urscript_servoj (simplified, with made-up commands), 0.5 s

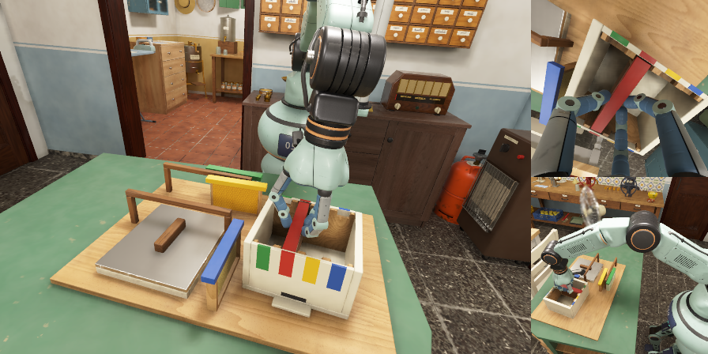R joints -3 52 62 -6 61 -76, 641 12 111, 0 -8 -100, 15 99 -8, 17, tips 0 -23 147, 9 10 143, -10 9 143. Torso joints 311. Base. Camera 1016 -17 391, -88 -9 -47, -14 99 7
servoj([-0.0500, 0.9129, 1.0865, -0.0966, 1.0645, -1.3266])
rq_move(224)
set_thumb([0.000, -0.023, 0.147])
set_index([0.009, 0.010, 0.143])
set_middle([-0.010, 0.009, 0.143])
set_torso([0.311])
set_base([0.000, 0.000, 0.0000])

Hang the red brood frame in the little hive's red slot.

servoj([-0.0501, 0.8962, 1.0834, -0.0952, 1.0839, -1.3289])
rq_move(145)
set_thumb([0.000, -0.039, 0.147])
set_index([0.032, 0.020, 0.147])
set_middle([-0.033, 0.019, 0.146])
